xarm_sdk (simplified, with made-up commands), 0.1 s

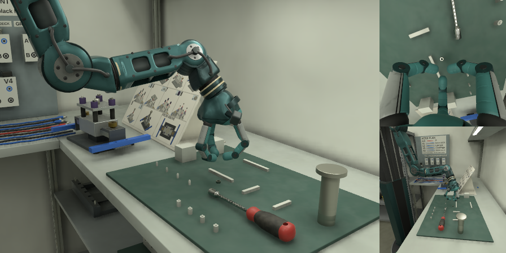R 502 25 67, -1 0 -100, -86 50 1, 20, tips 0 -18 137, 16 9 137, -16 9 137. Base. Camera 197 -730 361, 29 92 -26, 95 -30 0
arm.set_servo_cartesian([501.7, 25.2, 66.6, 179.7, -0.4, -120.3])
arm.set_gripper_position(115)
arm.move_thumb(0.0, -18.2, 136.7)
arm.move_index(15.9, 9.2, 136.9)
arm.move_middle(-15.9, 9.2, 136.9)
base.move(0.0, 0.0, 0.0)

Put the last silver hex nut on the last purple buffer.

arm.set_servo_cartesian([502.2, 26.2, 62.6, 180.0, 0.2, -119.8])
arm.set_gripper_position(117)
arm.move_thumb(0.0, -18.1, 136.9)
arm.move_index(15.6, 9.4, 136.9)
arm.move_middle(-16.4, 9.8, 136.9)
